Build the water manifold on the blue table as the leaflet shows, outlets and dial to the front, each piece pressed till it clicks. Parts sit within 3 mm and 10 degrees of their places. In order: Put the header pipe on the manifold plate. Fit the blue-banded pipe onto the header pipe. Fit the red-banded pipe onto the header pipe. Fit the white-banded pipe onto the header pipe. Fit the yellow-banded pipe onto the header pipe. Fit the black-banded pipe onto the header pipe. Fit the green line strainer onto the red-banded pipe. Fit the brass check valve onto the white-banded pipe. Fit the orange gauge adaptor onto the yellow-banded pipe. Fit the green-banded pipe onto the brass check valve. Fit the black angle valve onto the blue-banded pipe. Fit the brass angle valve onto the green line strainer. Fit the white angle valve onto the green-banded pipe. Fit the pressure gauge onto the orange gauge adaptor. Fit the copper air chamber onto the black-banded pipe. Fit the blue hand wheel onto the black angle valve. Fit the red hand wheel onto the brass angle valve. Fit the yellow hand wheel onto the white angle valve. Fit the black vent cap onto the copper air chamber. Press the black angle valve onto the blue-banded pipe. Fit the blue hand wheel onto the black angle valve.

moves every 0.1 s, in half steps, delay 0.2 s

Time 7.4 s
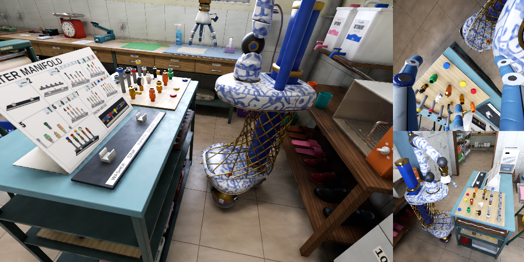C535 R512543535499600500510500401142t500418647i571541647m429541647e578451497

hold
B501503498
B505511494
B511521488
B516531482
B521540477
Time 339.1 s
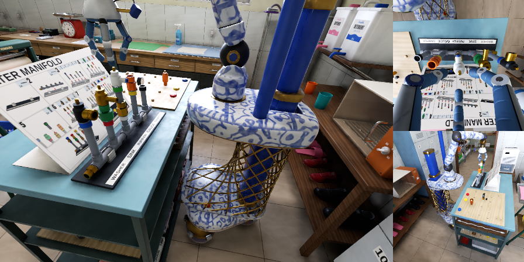C535 R442533383500600498434499425047t500468647i528516647m473517646e506459434

hold
hold
R500504500
hold
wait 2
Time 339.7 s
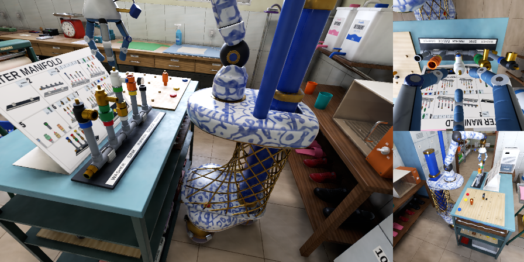C535 R442533383500600499434499425047t500468647i528516647m473517646e506459434

R504496525t500496500i503502500m496501500
R507492551t500494500i505503500m494502500
R508498577i505503500
R502512592
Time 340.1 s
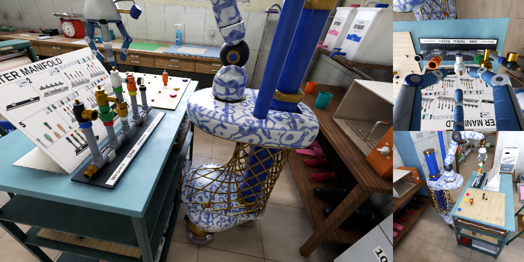C535 R442533385500600499434499425049t500467647i528516647m472517646e507458434

R497526597
R494532593501498498500
R489538594
R489540594502498501500
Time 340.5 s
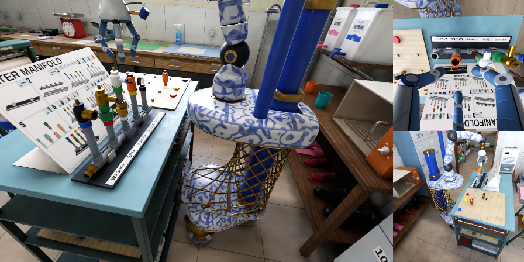C535 R443535404500600498434498425059t500462647i533519647m467519646e516455438

R488542591
R488542591
R487544593
R488544591502498501500
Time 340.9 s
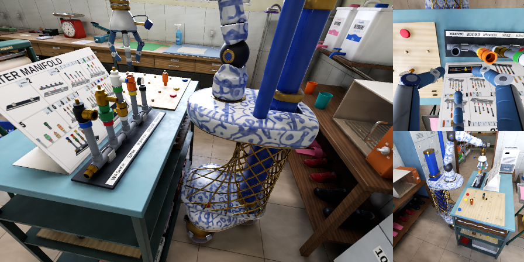C535 R441544424500600499435499424059t500462647i533519647m467519646e516455442

R488544591e482516544
R488542591
R487544593502498501500
R487544589
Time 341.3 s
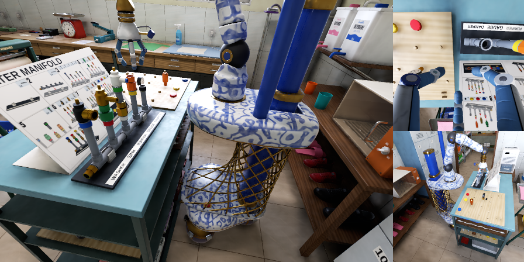C535 R438554444500600499436499423059t500462647i533519647m467519646e512458450

R487544589
R488542591
R489544590
R489540583502498501500
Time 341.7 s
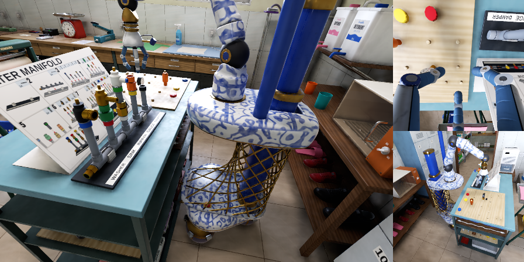C535 R435564465500600499437500423059t500462647i533519647m467519646e507463461

R488536572
R492530563
R493522549
R496516535
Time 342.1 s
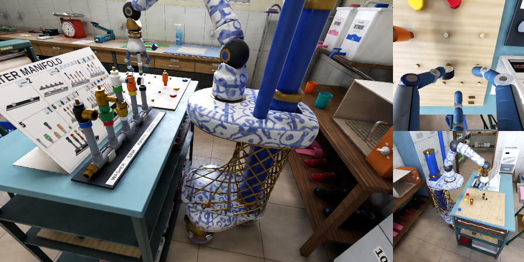C535 R433573483501600499437500422059t500462647i533519647m467519646e502471470

R498508518
hold
hold
R501500498
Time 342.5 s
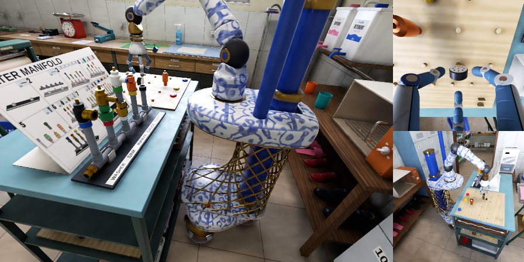C535 R432576491500600500437500422059t500462647i533519647m467519646e501474475

hold
hold
hold
R498522499t500505500i495497500m504498500
R499546497
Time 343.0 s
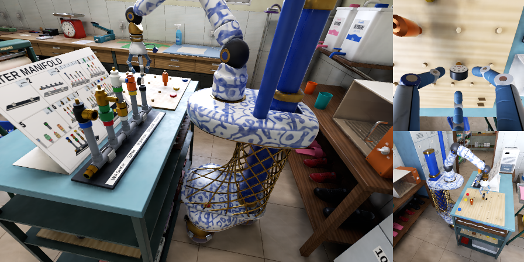C535 R432576491500600500437500422059t500462647i533519647m467519646e501474475

R499552497t500505500i495497500m504498500
R501544498t500505500i495497500m504498500
R501532498t500505500i495497500m504498500
R500516500t500505500i495497500m504498500
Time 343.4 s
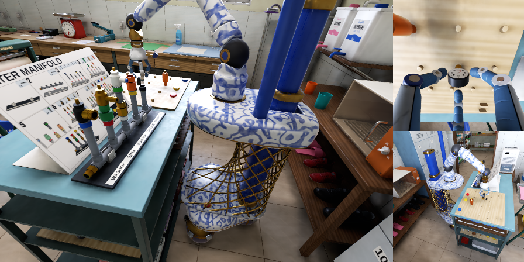C535 R431584491500600500437500422050t500467647i529516647m470517646e498477476

R502506501t500505500i495497500m504498500
Rt500505500i495497500m504498500
Rt500505500i495497500m504498500
Rt500505500i495497499m504498500
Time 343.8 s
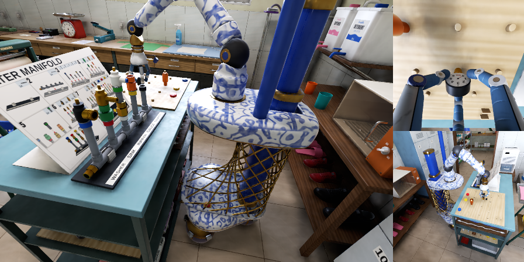C535 R431589491500600500437500422038t500474647i523513647m475514646e496479477

Rt500505500i495497499m504498500
Rt500505500i495498500m499500500
Rt500499500i495498500m499500500
Ri495498500
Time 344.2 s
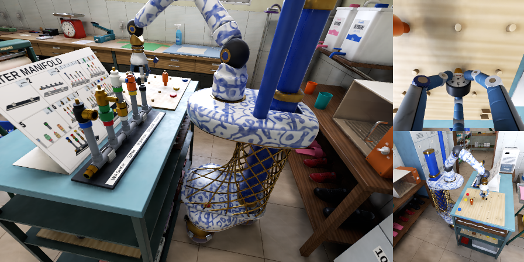C535 R432589491500600500437500422028t500479647i518509647m478513647e496479477

Ri494497500
Rt500504499i496498498m504498499
Rt500509497i493497495m509496496
Rt500511496i490495493m513493495
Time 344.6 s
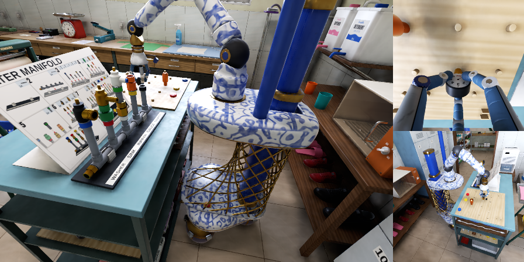C535 R432589491500600500437500422026t500479647i514507648m476513647e496479477

R500494500
R499470496m512493495
R502444488i492500497e523474489
R509426465t500504498i493501498
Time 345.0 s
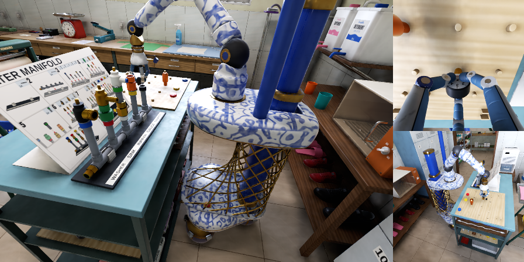C535 R431588491500600500437500422018t500486645i511503644m477513646e496479477

R514422439500502500500
R514428420m512492495
R518432411
R518438409498502499500
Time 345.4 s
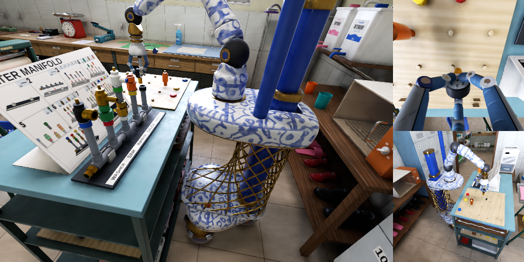C535 R433574483500600501437500423018t500486645i510503644m477513646e502471471

R519440407i492502497
R518442404
R519442402501502498500
R519442402
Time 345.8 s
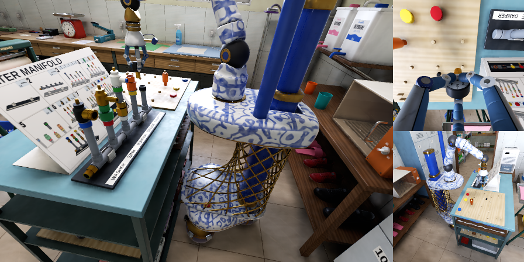C535 R437560464499600500436500423017t500486645i510503644m477513647e510461458

R518442404498502499500
R520442405498502499500i493503498
R520442405
R519444402498502499500t500504498i493498497m513493495
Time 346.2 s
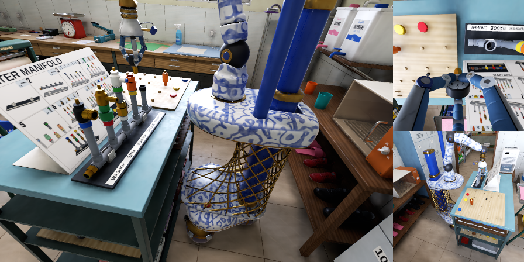C535 R441548443500600501435500424017t500486645i510503644m477513647e517456446

R516446404
R517448406
R517456408i493500497m512493495
R516472421498502499500
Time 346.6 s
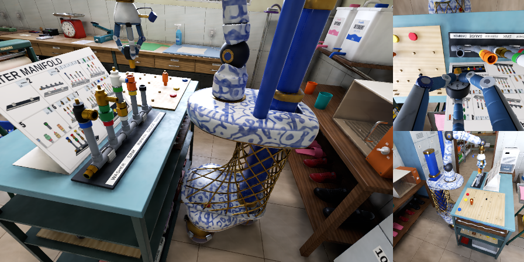C535 R445536422500600501434500425017t500486644i510503644m477513647e522453438

R513490436
R508508460
R503520480500500500500
R500516494
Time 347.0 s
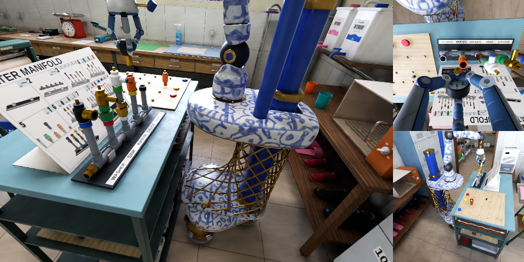C535 R448530405500600500433500426017t500486644i510502644m477513647e523453434

hold
hold
Ri492501497
hold
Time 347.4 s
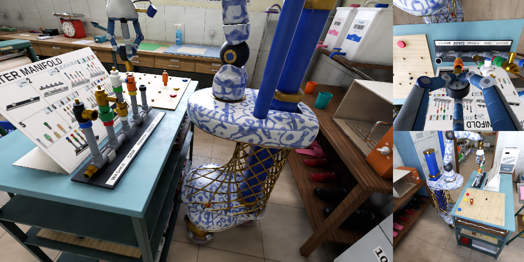C535 R449533402500600500433500426017t500486644i510502644m477513647e521453435

Rm512492495
hold
hold
R503508497502506507500m512493495
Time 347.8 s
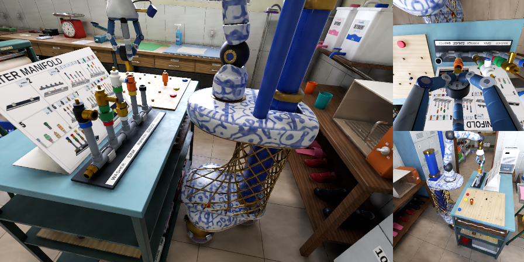C535 R449533402500600500433500426017t500486644i510503644m477513647e521453435

R506518496502510513500
R506520496500508511500i493501497
R503520499501502504500
R500518500
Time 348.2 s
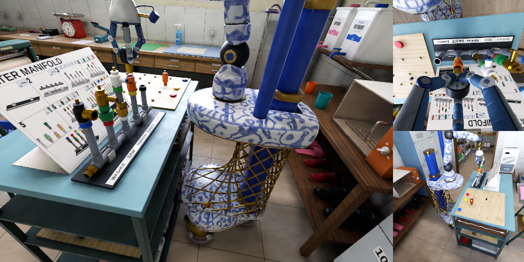C535 R449535401494600501430497429017t500486644i509503644m477512647e524453433

R500516500
hold
R500502500
Ri493502497
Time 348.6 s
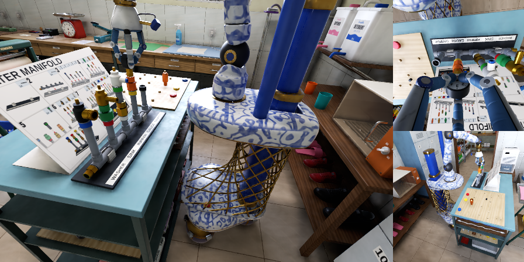C535 R449539401493600501430496429017t500486644i509503644m477512647e524453433

hold
R500500500
R500506500
R502512501
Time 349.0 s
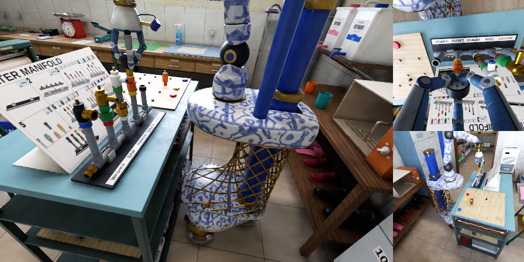C535 R449539401493600501430496429017t500486644i510503644m477512647e524453433

R502510501
hold
hold
hold
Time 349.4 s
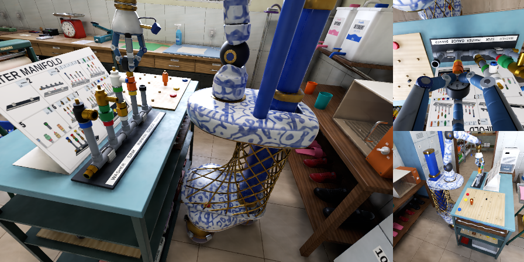C535 R449541401493600501430496429017t500487644i510503644m477513647e524453433

R497500501t500502500i496501499m506496498
Rt500501500i499500500m501500500
R497496501t500499500i501501500m499500500
R497494501t500498500i502501500m499500500
R497482501t500497500i502502500m499500500
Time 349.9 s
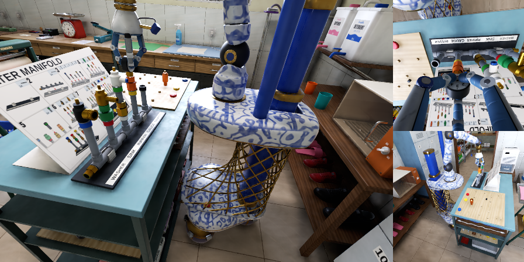C535 R449541401493600501430496429018t500486645i510503644m476513647e523453433

R497470503t500497500i503502500m498501499
R499466504t500491500i510507501m496503499
R497466503t500491501i510508501m497503499
R493470502t500492501i509507502m499501500
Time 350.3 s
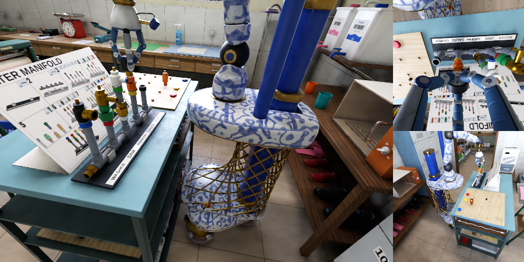C535 R448538402493600501430496429023t500483645i512505644m474514647e524453433

R489474502t500496501m502499500
Rt500498501m504498500
R497496501m504498500
Ri501501500
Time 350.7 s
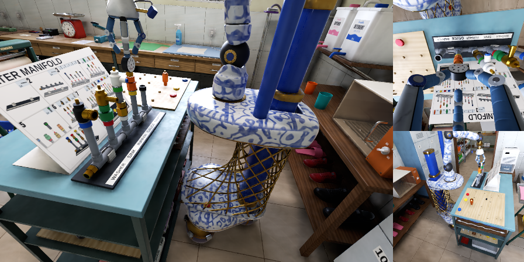C535 R447531402493600501430496429040t500474646i523512646m472516647e525453433

hold
hold
R498500499t500505500i496498500m504498500
R496500501
R496500501t500505500m504498500
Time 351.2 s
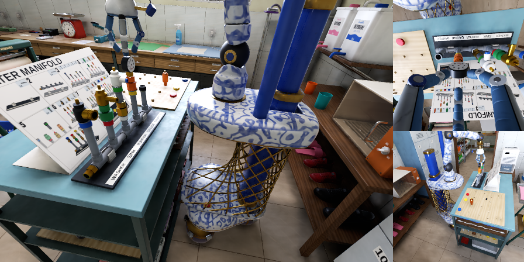C535 R447530402493600501430496429039t500473647i524513646m476514646e525453433

Rt500505500i496498500m504498500
Rt500505500i496498500m504498500
Rt500505500i496498500m504498500
Rt500505500i496498500m504498500
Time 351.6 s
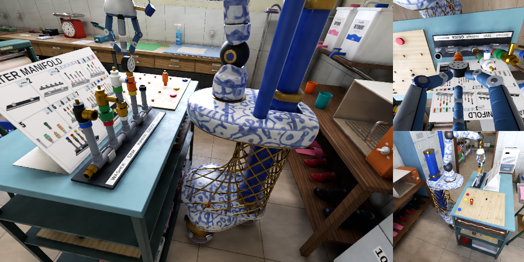C535 R446531402493600501430496429026t500480647i519511646m481511647e524453433

Rt500505500i496498500m504498500
R500502500t500505500i496498500m504497500
R500504500t500505500i496498500m504497500
R500508500t500505500i496498500m504497500
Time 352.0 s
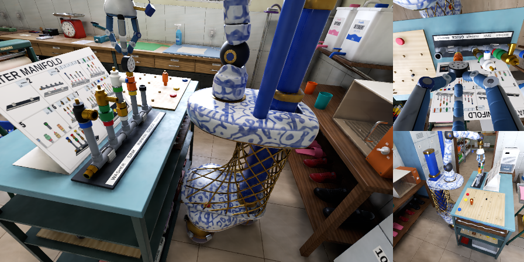C535 R446531402493600501430496429015t500486647i514508646m485509647e524453433

R500512500t500505500i496497500m505498500
R500514500t500505500i496497500m505498500
R502516501t500504500i496497500m505497500
R502522501i495497500m505497500
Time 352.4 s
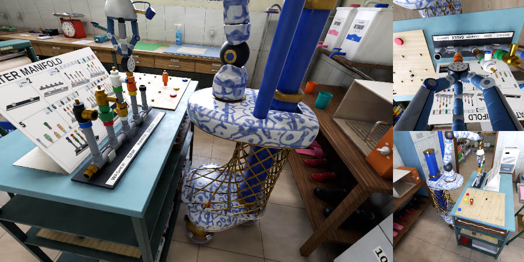C535 R446533402493600501430496429004t500493646i510506647m490506647e523453433

R498528499501500498500m505497499e487506512
R498528499i495496500
Rt500506497i492495495m510494494
Rt500518489i478487484m524486482
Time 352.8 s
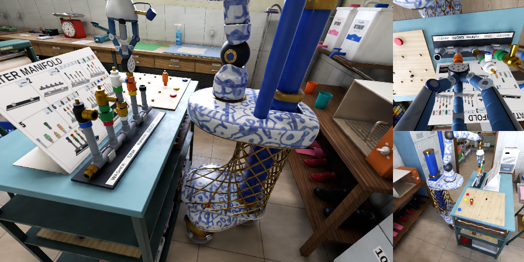C535 R446533402493600501430496429001t500494647i509506647m492505648e523453434

Rt500528480i467480469m535480467
Rt500529478i467479467m538477462
R499524502i468479468
R501520504m536477463
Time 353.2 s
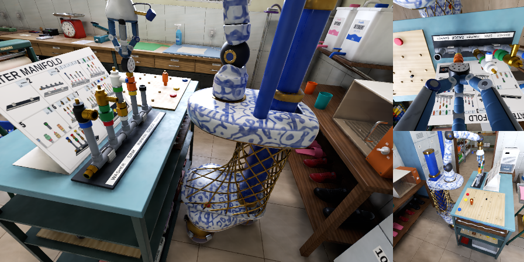C535 R446533402493600501430496429000t500497645i505505645m494505647e522453434

R501516503
R502512501
hold
hold
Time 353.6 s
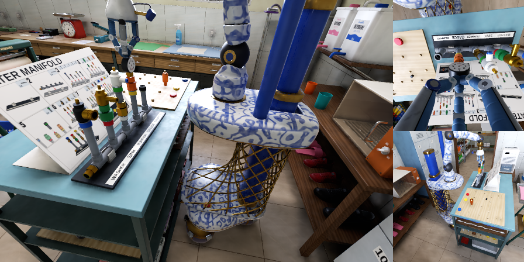C535 R446533403493600501430496429000t500497645i505505645m494505647e523453434

R501488503t500522484i473482474m532480470
R502468511501502498500t500500496i493493492m510492489
R505464538500508500500t500474501i520509501m482509499
R509476567498514499500t500469501i529516502m471516500
R511500587499518497500t500470503
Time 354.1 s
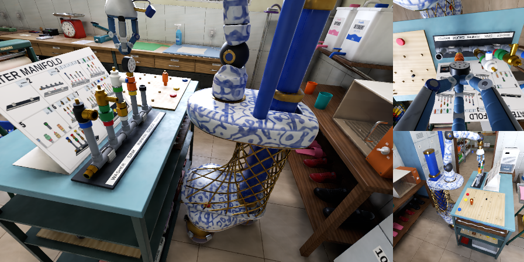C535 R446530404494600502429497429000t500495645i505504644m494504646e524453434

R512520596499522497500t500484501
R513532598501524498500
R513538598501526498500
R512540596500526500500i501500500
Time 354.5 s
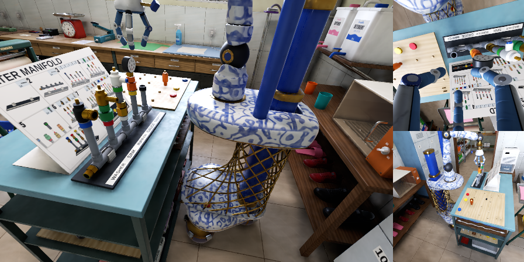C535 R449529421495600501421496439059t500462647i532519647m467519646e531452431

R511544593500526500500
R511544593501528498500
R512544596501528498500
R512544594501528498500
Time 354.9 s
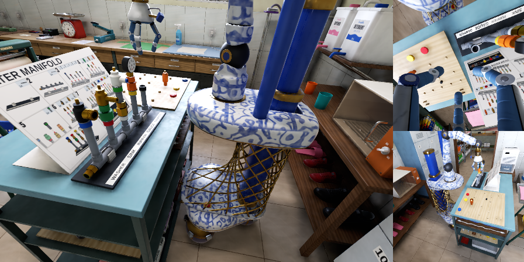C535 R451538442495600501411496455063t500460647i534520646m465520646e531452433

R511546593501528498500
R509546593501528498500
R511544593500528500500
R513544592500526500500
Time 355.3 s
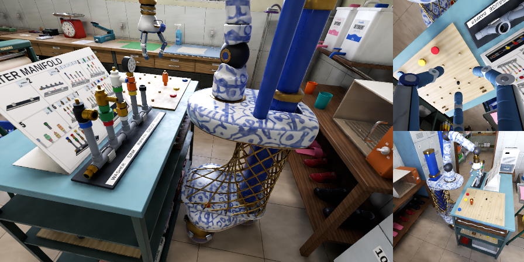C535 R454548463497600501403498476064t500460647i534520646m465520646e527453441

R511544591501526498500e478516560
R509546593501526498500
R511544593500526500500
R509542591500524500500
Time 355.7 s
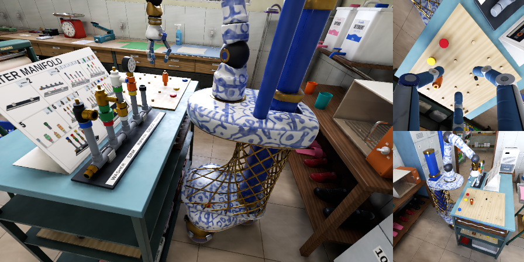C535 R456558483499600500400499496064t500460647i534520646m465520646e521456453

R509542586501522498500
R508538577503518499500
R506530564502512501500
R506522549502506501500
